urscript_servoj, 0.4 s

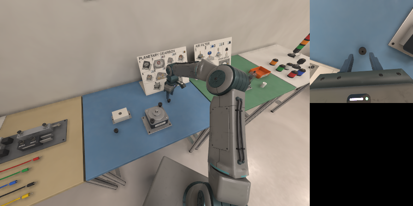R joints -15 52 33 77 -30 60 -27, 573 343 71, 0 0 -100, -98 19 -1, 45. Torso joints 482. Base. Head 26 50. Camera -7 184 689, 58 28 -77, 44 -90 0
servoj([-0.2624, 0.9071, 0.5686, 1.3376, -0.5204, 1.0443, -0.4646])
rq_move(151)
set_torso([0.482])
set_base([0.000, 0.000, 0.0000])
set_head([0.4517, 0.8727])

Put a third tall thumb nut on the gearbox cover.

servoj([-0.2641, 0.9512, 0.5679, 1.3636, -0.5604, 0.9880, -0.4318])
rq_move(163)
set_base([0.000, 0.000, 0.0002])
